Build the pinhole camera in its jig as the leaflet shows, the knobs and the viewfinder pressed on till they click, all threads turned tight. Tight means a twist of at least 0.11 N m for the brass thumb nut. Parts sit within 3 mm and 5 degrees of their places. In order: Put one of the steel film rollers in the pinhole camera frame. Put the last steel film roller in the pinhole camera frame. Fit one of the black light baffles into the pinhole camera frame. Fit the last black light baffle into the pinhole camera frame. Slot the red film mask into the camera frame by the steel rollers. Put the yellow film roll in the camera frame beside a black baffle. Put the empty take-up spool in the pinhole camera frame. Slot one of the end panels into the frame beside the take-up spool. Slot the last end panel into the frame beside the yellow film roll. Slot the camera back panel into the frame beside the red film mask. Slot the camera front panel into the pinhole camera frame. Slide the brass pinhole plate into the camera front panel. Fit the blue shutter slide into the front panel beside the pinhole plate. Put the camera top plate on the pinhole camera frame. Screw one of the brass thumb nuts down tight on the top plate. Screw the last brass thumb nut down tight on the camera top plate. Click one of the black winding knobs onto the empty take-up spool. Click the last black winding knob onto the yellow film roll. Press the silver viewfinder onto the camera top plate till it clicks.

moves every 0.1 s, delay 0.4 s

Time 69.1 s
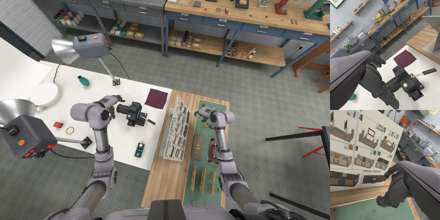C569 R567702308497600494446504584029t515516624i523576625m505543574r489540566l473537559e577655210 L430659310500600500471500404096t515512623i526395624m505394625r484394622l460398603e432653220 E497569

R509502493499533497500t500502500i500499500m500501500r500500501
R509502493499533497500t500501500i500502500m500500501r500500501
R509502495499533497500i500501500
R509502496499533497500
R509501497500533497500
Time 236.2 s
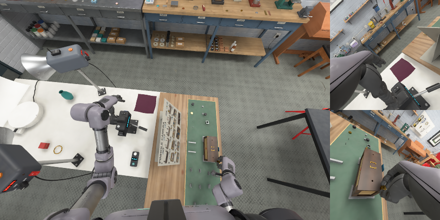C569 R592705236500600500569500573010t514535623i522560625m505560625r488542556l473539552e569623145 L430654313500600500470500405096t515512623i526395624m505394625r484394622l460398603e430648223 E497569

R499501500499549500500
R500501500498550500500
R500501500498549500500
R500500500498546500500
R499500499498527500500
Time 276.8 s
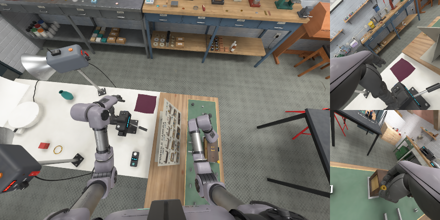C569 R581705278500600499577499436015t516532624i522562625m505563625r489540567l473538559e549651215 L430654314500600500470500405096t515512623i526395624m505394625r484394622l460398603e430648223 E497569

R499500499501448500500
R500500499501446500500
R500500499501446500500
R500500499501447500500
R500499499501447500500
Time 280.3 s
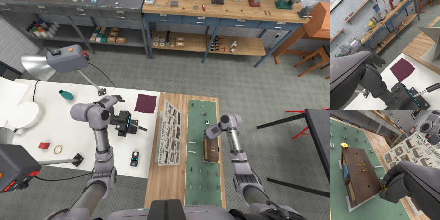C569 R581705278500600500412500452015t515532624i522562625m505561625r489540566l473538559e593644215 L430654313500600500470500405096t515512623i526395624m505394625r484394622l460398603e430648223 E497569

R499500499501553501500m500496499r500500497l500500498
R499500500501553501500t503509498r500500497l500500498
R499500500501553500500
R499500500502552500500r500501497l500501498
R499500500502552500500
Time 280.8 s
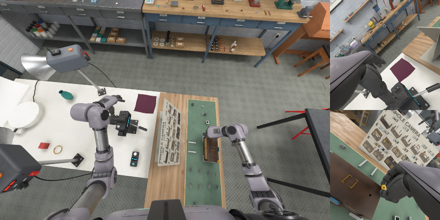C569 R581706278501600500403501526010t514535624i522560625m505559624r489540561l473538555e605636195 L430654313500600500470500405096t515512623i526395624m505394625r484394622l460398603e430648223 E497569

R499500500501553499500
R499500501500553499500t501507498i500496499m500498499r500501499l500501499
R499500501501552499500l500501499
R499500501501553498500t501506498r500502499
R499500501500554498500l500501499
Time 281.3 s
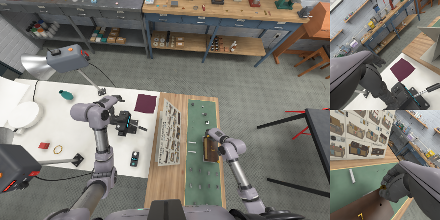C569 R581706278500600500467500594010t515535624i522560625m505558624r488541557l473538553e587640176 L430654313500600500470500405096t515512623i526395624m505394625r484394622l460398603e430648223 E497569

R499500501500552499500i500496499
R499500501500552499500
R499500501499552499500t502508498m500497499
R500500501499553499500
R500500501499553499500
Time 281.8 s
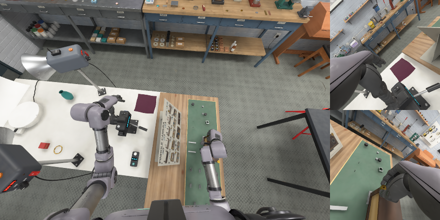C569 R581706278500600500560500580010t515534624i522560625m505559624r488543556l472540551e555647180 L430654313500600500470500405096t515512623i526395624m505394625r484394622l460398603e430648223 E497569

R500500501499552499500
R500500501499553499500
R500499501499553500500t501506498
R501499501498543500500
R500499500498523500500m500498499
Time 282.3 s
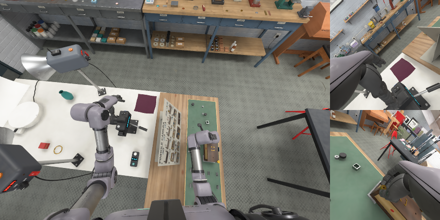C569 R581706279499600500600501496010t515535624i522560625m505559624r488543556l472540551e545651201 L430654313500600500470500405096t515512623i526395624m505394625r484394622l460398603e430648223 E497569

hold
R500499500499501500500
Ri500497499
Rt501503499i500498499m500499499
R500499500500498500500t500501500i500499500m500499500
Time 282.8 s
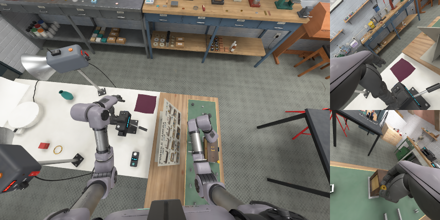C569 R581706279500600500575500434010t515534624i522560625m505559625r488543556l472540551e549651216 L430654313500600500470500405096t515512623i526395624m505394625r484394622l460398603e430648223 E497569

R501498499500494500500t500499500i500501500m500501500
R500498499501490500500
R500499500501481500500t500499500i500501500m500501500
R500501500500465500500i500502500m500501500
R500501500500452500500t500496500i500504500m500505500
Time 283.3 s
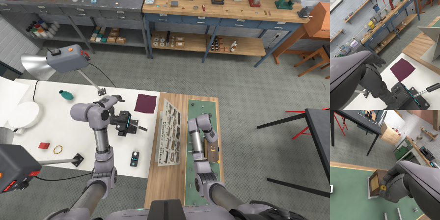C569 R581705279500600499577499436012t515534624i522561625m505559625r488543556l472540551e549651215 L430654313500600500470500405096t515512623i526395624m505394625r484394622l460398603e430648223 E497569

R499500498500447500500t500496500
R499500498501446500500r500499501l500500501
R500500499501447500500t500498500r500498505l500499504
R500500499501446500500i500501500m500501500r500497506l501498505
R501500500501446500500r500497507l501498506
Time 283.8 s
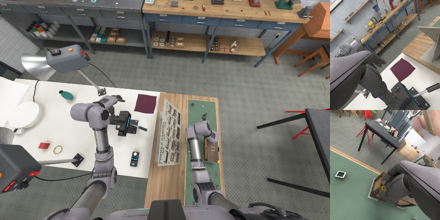C569 R581705279500600499599500489018t515531624i522564625m505563625r488543556l472540551e546650199 L430654313500600500470500405096t515512623i526395624m505394625r484394622l460398603e430648223 E497569

R501500500501448500500r500499505
R501499499501447501500r500500504l500500503
R500499499501446501500l500500502
R501499500501447501500
R500500500500446502500r500500501
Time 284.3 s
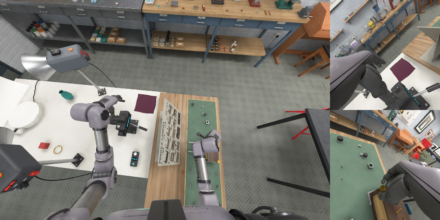C569 R581705278501600498564500577023t515528624i522566625m505566625r489540562l473538557e557646179 L430654313500600500470500405096t515512623i526395624m505394625r484394622l460398603e430648223 E497569

R501499500500446502500
R501499500500447502500
R501499500500447501500
R500499501499447501500
R500499501499446502500
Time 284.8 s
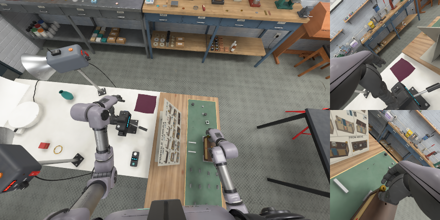C569 R581705278502600500472501596023t515528624i522566625m505566625r489540566l473538559e591639177 L430654313500600500470500405096t515512623i526395624m505394625r484394622l460398603e430648223 E497569

R500499501499447502500
R501499500499447501500
R500499501498447501500
R500499501498447500500
R499499501499457500500
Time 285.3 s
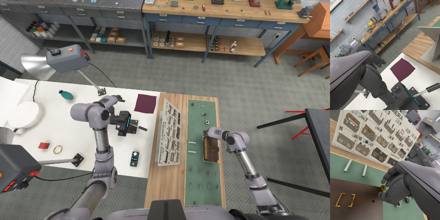C569 R581705278501600502404501529023t515528624i522566625m505566625r489540566l473538559e605637198 L430654314500600500470500405096t515512623i526395624m505394625r484394622l460398603e430648223 E497569

R499499500498477500500
hold
hold
hold
R500500500500501500500t500503500i500497500m500498500
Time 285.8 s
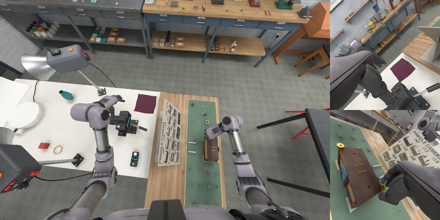C569 R581705278499600502416500446023t515528624i522566625m505566625r489540566l473538559e592645216 L429654314500600500470500405096t515512623i526395624m505394625r484394622l460398603e431648223 E497569

R500501500500502500500t500504500i500495500m500496500
R501501499500503500500t500504500
R500501499500504500500t500504500i500496500m500496500
R500500500500507500500t500501500i500499500m500499500
R500500500500512500500t501506498i500497499m500498499r500500498l500500499
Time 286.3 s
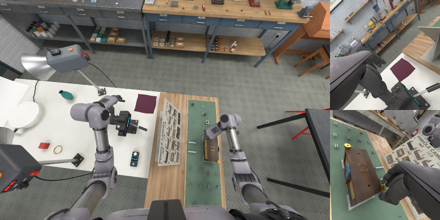C569 R581705278499600500416500446019t515530624i522564625m505564625r489540566l473538559e591645217 L430654313500600500470500405096t515512623i526395624m505394625r484394622l460398603e430648223 E497569

R500500500500522500500t501510497i500495498m500497498r500500497l500500497
R500500499500537500500t501510497
R500500499500547500500m500497499r500500497
R500500499501552500500i500496499r500500497l500500498
R500500500501553501500m500496499l500500498
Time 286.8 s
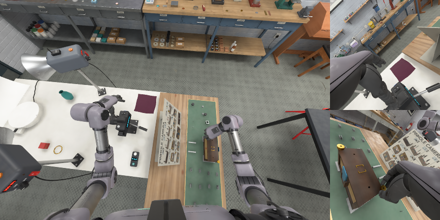C569 R581705278500600500406500465012t515533624i522560625m505561624r489540564l473538558e596643212 L430654314500600500470500405096t515512623i526395624m505394625r484394622l460398603e430648223 E497569

R500500500501554501500r500500497l500500498
R500500500501552500500i500495499l500500498
R499500500501553499500
R499500500502553499500r500501498l500501498
R499500500502552499500
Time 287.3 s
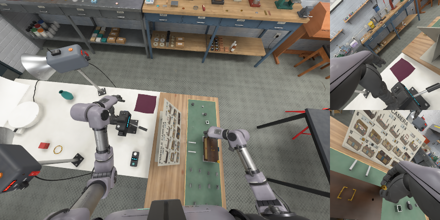C569 R581706278500600499415501553010t515535623i522560625m505561624r489540560l473538555e606635190 L430654313500600500470500405096t515512623i526395624m505394625r484394622l460398603e430648223 E497569

R500500500501553499500
R500500501500552499500m500496498r500501498l500501499
R500500501500553499500
R500500500500553498500
R500500500499553498500r500501499l500501499
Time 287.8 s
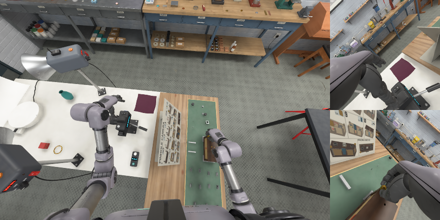C569 R581705278499600500496500600010t515535623i522560625m505561624r488541557l473539552e580642175 L429654313500600500470500405096t515512623i526395624m505394625r484394622l460398603e430648223 E497569

R500500500499554499500
R500500500499554499500
R500500500499552498500
R500500500499551499500
R500500500499553499500
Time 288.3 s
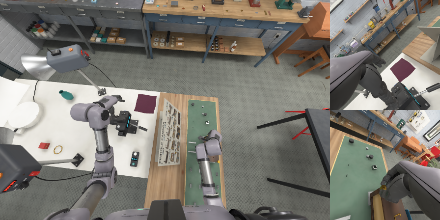C569 R581705278499600500581501559010t515535623i522560625m505560624r488543555l472540551e552648183 L429654314500600500470500405096t515512623i526395624m505394625r484394622l460398603e430648223 E497569

R501500500499553499500
R501500500499553500500
R501499499499543500500
R501499499499522500500
hold
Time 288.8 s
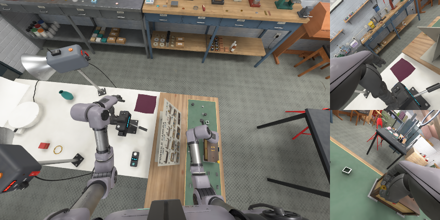C569 R581706279500600500595500468010t515535623i522560625m505560624r488543555l472540551e546651206 L430654314500600500470500405096t515512623i526395624m505394625r484394622l460398603e430648223 E497569

hold
hold
Rt501504499i500498499m500498499
R500499499500497501500t500501500i500499500m500499500
R499499499500494501500t500499500i500501500m500501500
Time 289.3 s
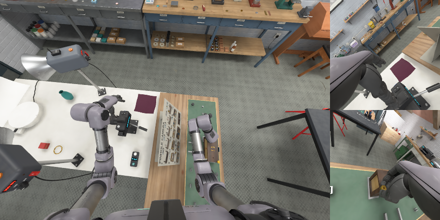C569 R581705279500600500575500434010t514534623i522559625m505560624r488543555l472540551e550651216 L430654314500600500470500405096t515512623i526395624m505394625r484394622l460398603e430648223 E497569

R499499499500490500500i500501500
R499500499500480500500t500500499i500501500m500502500
R499500499500464500500t500499500i500501500m500502500
R500500499500452500500t500497500i500503500m500503500
R500500499500447500500t500496500i500503500m500502500
R500500500501446500500t500498500
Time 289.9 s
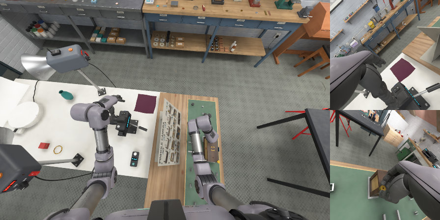C569 R581705279499600500582500443013t515532624i522561625m505561624r488543555l472540551e548651212 L430654314500600500470500405096t515512623i526395624m505394625r484394622l460398603e430648223 E497569

R500500500502447500500t500499500i500502500r500499502l500499501
R500500499501446500500t500499501i500502500m500502501r500499505l500499504
R500499499501447500500r500498508l501498505
R501499500502447500500m500502501r500498507l501498506
R501499500502447501500t501499500r500499505l500499504
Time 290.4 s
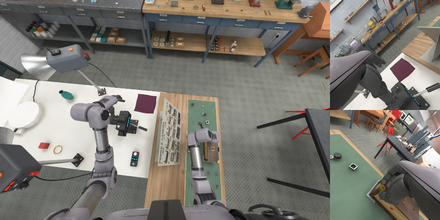C569 R581705278500600498596501528020t514529624i522564625m505563624r488543555l472540551e548649189 L430654314500600500470500405096t515512623i526395624m505394625r484394622l460398603e430648223 E497569

R501499500501445501500r500500503l500500503
R501498500501447501500m500501500r500500502l500500502
R500499500501447501500
R500499500501447501500
R501499501500446501500
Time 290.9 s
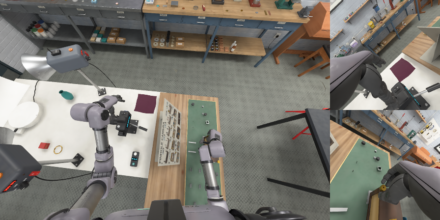C569 R581705278501600499530501595023t515528624i522566625m505565625r489540564l473538558e570644175 L430654313500600500470500405096t515512623i526395624m505394625r484394622l460398603e430648223 E497569

R501498501500447501500
R501498501500446502500
R500499501499446502500
R500499501499447501500
R500499501499447501500
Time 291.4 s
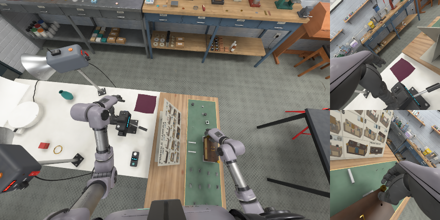C569 R581705278502600500438501578024t515527624i522566625m505566625r489540566l473537559e601636184 L430654313500600500470500405096t515512623i526395624m505394625r484394622l460398603e430648223 E497569

R500499501499447501500
R500499502499446501500
R499498502499456501500
R499498501499477500500
hold
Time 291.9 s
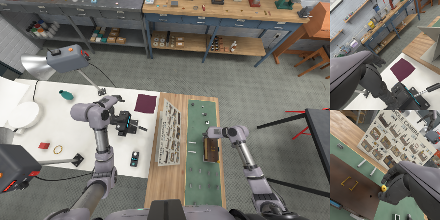C569 R581705278501600501400501492024t515527624i522566625m505566625r489540566l473537559e600641207 L430654313500600500470500405096t515512623i526395624m505394625r484394622l460398603e431648223 E497569

hold
hold
R500501500t500503500i500497500m500498500
R500502500500501500500t500505500i500495500m500496500
R500502500500503500500i500495500
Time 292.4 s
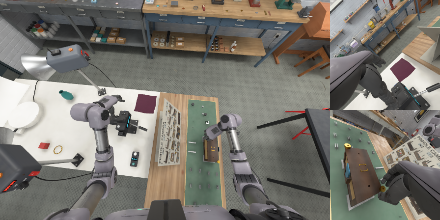C569 R581705278499600501417500445024t515527624i522566625m505566625r489540566l473537559e592645216 L430654313500600500470500405096t515512623i526395624m505394625r484394622l460398603e430648223 E497569

R501501500500505500500t500504500i500496500m500496500
R501501500500507500500t500501500i500499500m500499500
R500500499500511500500t500505498i500497499m500499499r500500499l500500499
R500500500500521500500t500507498i500496499m500498499r500500497l500500497
R500500500500536500500t500504499i500498499m500500499
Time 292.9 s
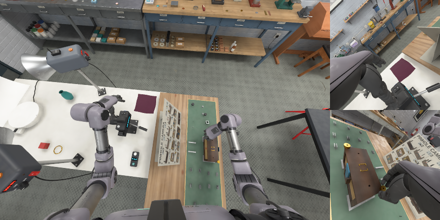C569 R581706278499600501415500447016t515531624i522562625m505563625r489540566l473537559e592644216 L430654313500600500470500405096t515512623i526395624m505394625r484394622l460398603e430648223 E497569

R500500499500548500500t501504499i500497499m500499500r500500497
R500500499501552500500t501505499m500498500r500500497l500500498
R499500500501552501500t501505499i500497499m500496499l500500498
R499500500501551501500t501506499i500496499r500500497l500500498
R500499500501552500500t501507498m500496498r500501497l500500498
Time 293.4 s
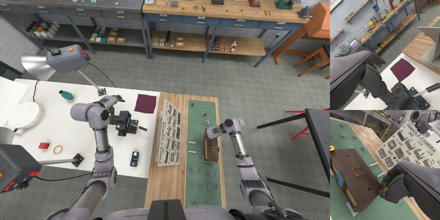C569 R581706278501600500401501487012t515534624i522560625m505562624r489540563l473538557e602640204 L430654313500600500470500405096t515512623i526395624m505394625r484394622l460398603e430648223 E497569

R500500500501552500500t501508497i500495498m500496498l500501498
R500500501502551499500m500495498r500501498l500501498
R500500501501551499500t501507498r500501498l500501498
R499500500501552499500i500495499m500496499
R500500500501551498500r500501499l500501499
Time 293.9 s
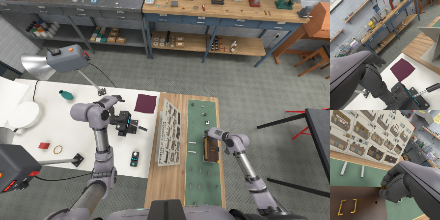C569 R581706278500600499432501574010t515535624i522560625m505561624r488541559l473538554e600636182 L430654313500600500470500405096t515512623i526395624m505394625r484394622l460398603e430648223 E497569

R499500500500551498500
R500500501500552499500
R500500500500551499500
R500500500499552498500
R500501500499552499500
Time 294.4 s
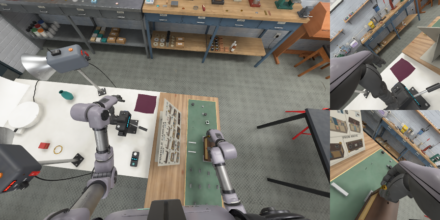C569 R581706278500600500520500598010t515535624i522560625m505561625r488542556l473539552e567644175 L430654313500600500470500405096t515512623i526395624m505394625r484394622l460398603e430648223 E497569

R500500500499551499500
R501500499499552499500
R501500499499552499500
R501500499499550499500
R501500499499550500500
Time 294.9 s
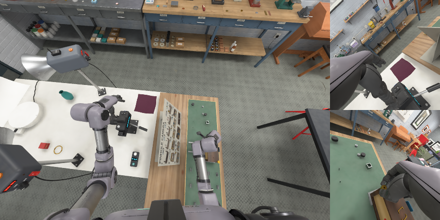C569 R581706278499600500591501540010t516535624i522560625m505560625r488542556l472539551e547649189 L430654314500600500470500405096t515512623i526395624m505394625r484394622l460398603e430648223 E497569

R501500499499542500500
R501499499498522500500
hold
hold
hold
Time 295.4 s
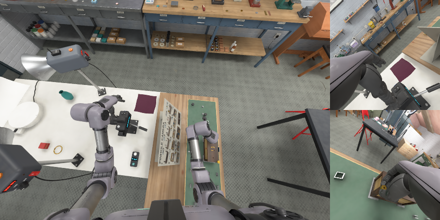C569 R581706279500600501587501450010t516535624i522559625m505560624r488542556l472539551e548651212 L430654314500600500470500405096t515512623i526395624m505394625r484394622l460398603e430648223 E497569

R500500498500499500500t500504499i500498499m500498499
R499499498501497500500t500501500i500499500m500499500
R499498498501494500500t500499500i500501500m500501500
R499499499500490500500i500501500
R499500499500480500500t500500499i500501500m500502500
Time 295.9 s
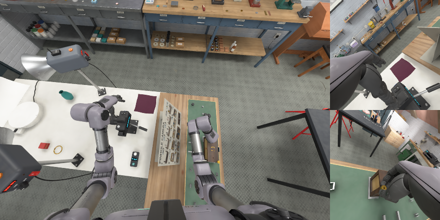C569 R581706279500600499580500440010t515534624i521559625m505560624r488542556l472539551e549651214 L430654314500600500470500405096t515512623i526395624m505394625r484394622l460398603e430648223 E497569

R499500499500463500500t500500499i500501500m500502500
R499501499500451500500t500496500i500504500m500505500
R499500498501447500500t500496500i500504500m500503500
R500499499501447500500i500504499
R500499499501445500500i500502500r500500501l500500501
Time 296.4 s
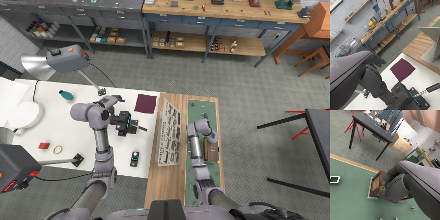C569 R581705278500600499595500469014t516532624i522561625m505561624r488542556l472539551e546651206 L430654314500600500470500405096t515512623i526395624m505394625r484394622l460398603e430648223 E497569

R501499499501445500500r500499502l500499502
R501499499502446500500m500501500r500499505l500499504
R501499500502446501500t499499500r500498506l500499505
R501498500501447501500m500502501r500499506l500499505
R501498500501447500500r500499504
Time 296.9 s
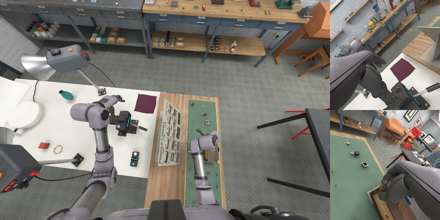C569 R581706277500600498579501561022t516528624i522566625m505564624r488542557l472539552e551648183 L430654313500600500470500405096t515512623i526395624m505394625r484394622l460398603e430648223 E497569

R501498500501446501500r500500503l500500502
R501498500501446501500l500500501
R501498501501447501500r500500501
R500499501501446501500
R501498501500446502500
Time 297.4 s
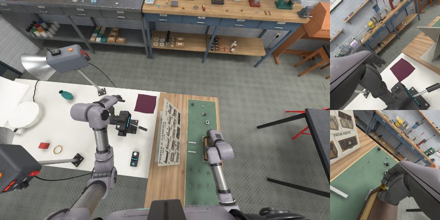C569 R581706277501600499492502600024t515527624i522566625m505566625r489540565l473538558e580641174 L429654313500600500470500405096t515512623i526395624m505394625r484394622l460398603e430648223 E497569

R501498501500446502500
R500498502500446501500l500500501
R500499502500447501500
R499499502500446501500
R500499502499447501500
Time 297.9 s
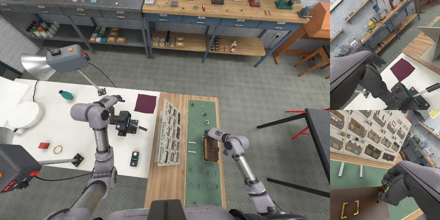C569 R582706277501600500413501549024t515527624i522566625m505567625r489540566l473538559e606635190 L430654313500600500470500405096t515512623i526395624m505394625r484394622l460398603e430648223 E497569

R499499502499447500500
R498500502499455500500
R498501502499477500500
hold
hold
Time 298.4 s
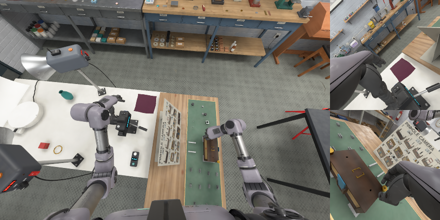C569 R582705278500600501411501455024t515527624i522566625m505567625r489540566l473538560e595644213 L430654313500600500470500405096t515512623i526395624m505394625r484394622l460398603e431648223 E497569

hold
R500501500
hold
R499500500t500501501i500497500m500497500
R498501501t500503501i500495500m500495500
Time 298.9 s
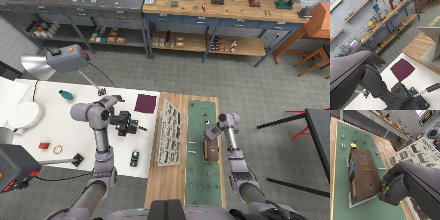C569 R581706278500600500422500438024t515527624i522566625m505567625r489540566l473538560e589646218 L430654313500600500470500405096t515512623i526395624m505394625r484394622l460398603e430648223 E497569

R498501501500501500500t500504500m500495500
Rt500505500i500495500m500495500
R500501501500502500500t500505500i500495500m500495500
R500501500500504500500t500504500i500495500m500495500
R500501500500508500500t500499500i500499500m500494500
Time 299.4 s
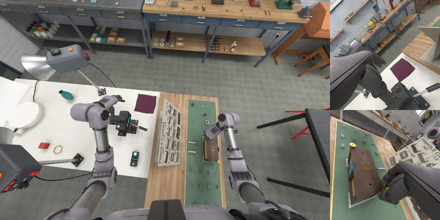C569 R581706278500600500421500438018t515530625i522562625m505562625r489540566l473538560e588646219 L430654313500600500470500405096t515512623i526395624m505394625r484394622l460398603e430648223 E497569

R500501500500513500500t501506499i500496499m500497499
R501501500501518500500t502520493i499491496m500492495r500500498l500500498
R501501500501520500500t504533486i499485494m500487492r500500497
R501501500501520500500t505536483i499482493m500484491l500500497
R500500500500520500500r500500497
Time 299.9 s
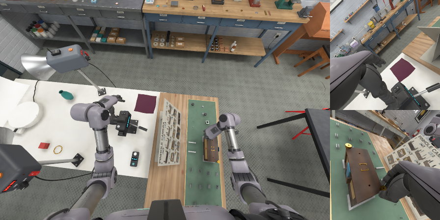C569 R581706278500600499414500448012t514531625i521559626m505557626r489540566l473538560e591645216 L430654313500600500470500405096t515512623i526395624m505394625r484394622l460398603e430648223 E497569

R500500499500520501500i498481492r500500497l500500498
R500500498500520501500t508531485i498479491m500490495l500500498
R500501497500519500500t509531485i498478490r500500497l500500498
R500501497501520500500
R499501497501520500500r500501497l500501498
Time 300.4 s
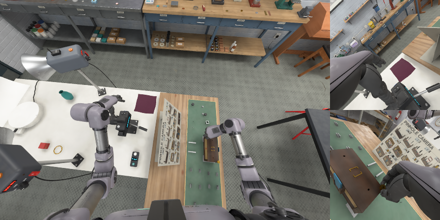C569 R581706279500600500402500482004t512537623i522560626m505552623r489540561l473538556e599641208 L430654314500600500470500405096t515512623i526395624m505394625r484394622l460398603e430648223 E497569

R500500497500520500500
R499501497500520500500
R499501497500520500500t509532484m500492495r500501499l500501498
R499501497500519500500
R499501497500520501500
